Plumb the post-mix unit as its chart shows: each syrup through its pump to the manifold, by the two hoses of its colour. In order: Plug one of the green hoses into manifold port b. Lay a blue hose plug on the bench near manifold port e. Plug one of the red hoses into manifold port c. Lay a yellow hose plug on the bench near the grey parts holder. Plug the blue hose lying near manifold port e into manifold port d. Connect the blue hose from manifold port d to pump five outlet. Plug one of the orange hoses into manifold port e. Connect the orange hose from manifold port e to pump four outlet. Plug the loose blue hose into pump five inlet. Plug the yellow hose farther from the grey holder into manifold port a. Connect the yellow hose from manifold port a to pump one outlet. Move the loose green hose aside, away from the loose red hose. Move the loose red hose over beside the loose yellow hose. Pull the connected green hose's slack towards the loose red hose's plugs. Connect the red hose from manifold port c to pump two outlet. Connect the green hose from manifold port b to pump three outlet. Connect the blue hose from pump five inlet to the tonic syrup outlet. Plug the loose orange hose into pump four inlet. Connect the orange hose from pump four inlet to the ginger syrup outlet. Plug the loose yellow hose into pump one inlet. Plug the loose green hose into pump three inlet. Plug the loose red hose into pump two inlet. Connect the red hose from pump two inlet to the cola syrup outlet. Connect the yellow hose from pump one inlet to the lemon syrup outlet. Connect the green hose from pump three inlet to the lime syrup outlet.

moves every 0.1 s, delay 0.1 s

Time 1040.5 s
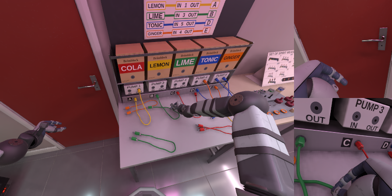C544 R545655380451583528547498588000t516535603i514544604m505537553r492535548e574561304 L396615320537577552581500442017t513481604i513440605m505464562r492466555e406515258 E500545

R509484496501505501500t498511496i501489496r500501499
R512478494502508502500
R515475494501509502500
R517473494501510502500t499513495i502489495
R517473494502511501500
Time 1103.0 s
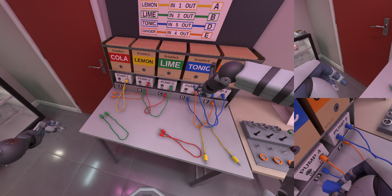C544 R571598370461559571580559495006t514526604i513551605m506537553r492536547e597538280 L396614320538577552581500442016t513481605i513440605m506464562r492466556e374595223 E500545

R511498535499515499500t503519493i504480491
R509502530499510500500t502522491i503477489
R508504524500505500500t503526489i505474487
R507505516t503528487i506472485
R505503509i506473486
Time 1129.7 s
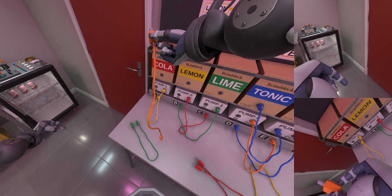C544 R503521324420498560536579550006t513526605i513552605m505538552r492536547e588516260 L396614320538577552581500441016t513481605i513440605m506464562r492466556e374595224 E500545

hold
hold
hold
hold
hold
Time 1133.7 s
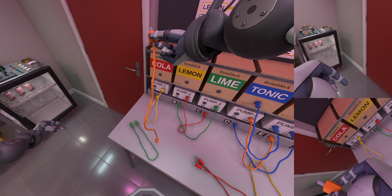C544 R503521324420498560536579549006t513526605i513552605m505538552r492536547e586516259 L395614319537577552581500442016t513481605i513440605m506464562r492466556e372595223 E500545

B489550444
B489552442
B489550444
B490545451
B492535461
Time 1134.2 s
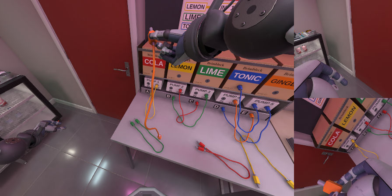C544 R503521325420499560536579550006t513526605i513552605m505538552r492536547e589516261 L396614320538576552581499442016t513481605i513440605m506464562r492466556e375595224 E500545

R506500499 B495523473
B497510488
hold
hold
hold
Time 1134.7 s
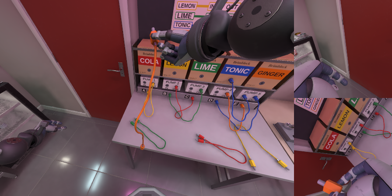C544 R504521324420498560536579550006t513526605i513552605m505538552r492536547e590517260 L397614320538577552581500441016t513481605i513440605m506464562r492466556e375594224 E500545

hold
hold
hold
hold
hold
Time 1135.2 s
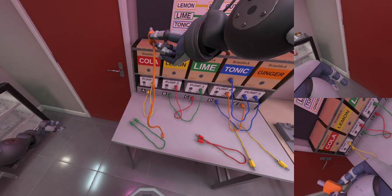C544 R503521324420499560536579550006t513526605i513552605m505538552r492536547e589516260 L396614320538577552581499441016t513481605i513440605m506464562r492466556e375595224 E500545

hold
hold
R513500498504500498500
R528501498508501496500t501514496
R542502498511501495500
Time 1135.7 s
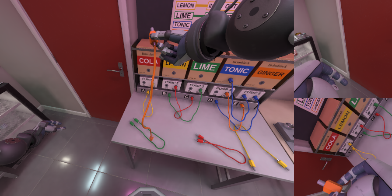C544 R504521324420498560536579550006t513526605i513552605m505538552r492536547e590517259 L396614320538577552581500441016t513481605i513440605m506464562r492466556e374595224 E500545

R550503498512501494500
R552503499513501494500
R550503499514501494500
R548503499514501493500e534543492
R548502499514501493500e532548492
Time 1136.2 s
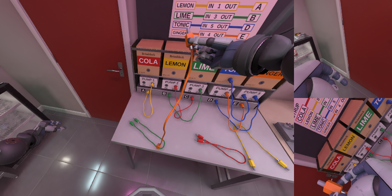C544 R530523324421492561545559567006t512526605i513552605m505538552r492536547e608532252 L396614320538577552581500441016t513481605i513440605m506464562r492466556e374595224 E500545

R550503500514500494500
R550503499514500495500
R550503498514500495500
R549502498514500494500
R549503497513502494500
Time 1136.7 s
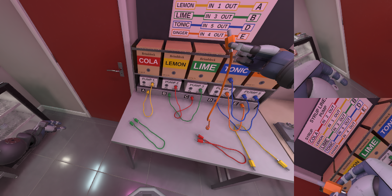C544 R556524324420486559551534579006t512526605i513552605m505538552r492536547e623559243 L396614320538577552581500441016t513481605i513440605m506464562r492466556e374595224 E500545

R548503496511504494500
R548503495509507493500
R548503493508509493500t503513496i502487496
R547503491506512493500
R547503490505514492500
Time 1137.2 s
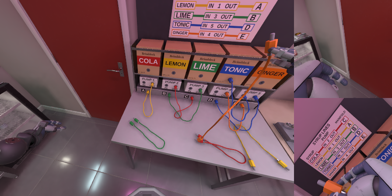C544 R583526322424483563562512578006t512526605i513552605m505538552r492536547e625580232 L396614320538577552581500441016t513481605i513440605m506464562r492466556e374595224 E500545

R547503490504515492500t502514496i502486495
R546503490502515492500t502512496i502488496
R546503490502515492500
R546503490502515492500i502489496
R547504490501516492500i502488496
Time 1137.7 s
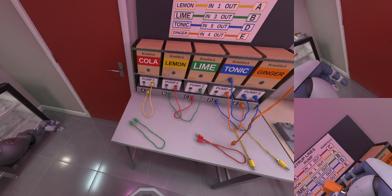C544 R610528318442489581581497558006t513526605i513552605m505538552r492536547e623589228 L396614320538577552581500441016t513481605i513440605m506464562r492466556e374595224 E500545

R547504490500516491500t502515496i502486495e497507490
R546504490500516491500t502517495i503485494
R542504491500515492500
R526502494500510495500
R509500498
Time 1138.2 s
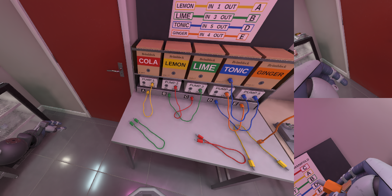C544 R636531313466496594593482532006t513526605i514551605m505538552r492536547e621594223 L396614320538577552581500441016t513481605i513440605m506464562r492466556e374595224 E500545

hold
hold
hold
hold
R498499499
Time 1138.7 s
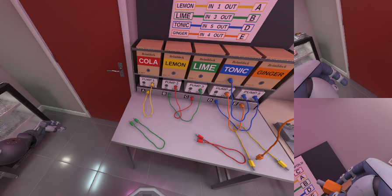C544 R638532313470497595594481529006t513526605i515551605m505538552r492536547e621594223 L396614320538577552581500442016t513481605i513440605m506464562r492466556e374595224 E500545

R497499499
R497499499
hold
hold
Rt503517494
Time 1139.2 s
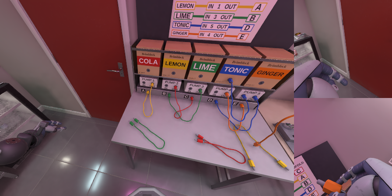C544 R637532313470497595594481529006t513526605i515551605m505538552r492536547e621594223 L396614320538577552581500441016t513481605i513440605m506464562r492466556e374595224 E500545

hold
R504506500499503500500
R514520501496509501500
R513532504493512504500
R498538508492509508500
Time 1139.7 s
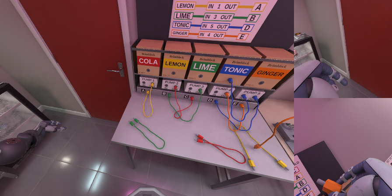C544 R640536314475499597595483524006t513526605i515551605m505538552r492536547e621595222 L396614320538577552581500441016t513481605i513440605m506464562r492466556e374595224 E500545

R484541512492505512500
R478541513492503513500
R476540513492502513500
R476540513492502513500t503517495
R478540514492502513500
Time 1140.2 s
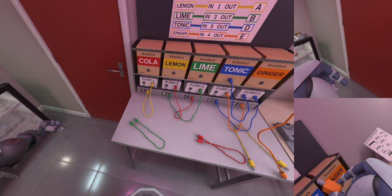C544 R634558320484510598599506515006t513526605i515551605m505538552r492536547e621595220 L396614320538577552581500442016t513481605i513440605m506464562r492466556e374595224 E500545

R479540516492501512500
R479538519492501511500
R480537522490502510500
R482536525489503508500i501485495
R484535528489503507500
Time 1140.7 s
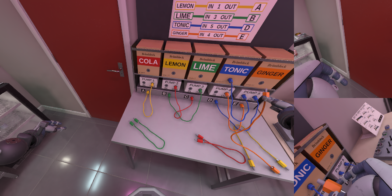C544 R623578329484520597596527510006t514526605i515551605m505538552r492536547e623586227 L396614320538577552581500442016t513481605i513440605m506464562r492466556e374595224 E500545

R485533530489503506500t503516495
R485532531489503505500t503515495i501486495
R486532531488503505500t503516495i502484494
R487533531488502505500t502517494
R490533532489502505500t502518493i503482493
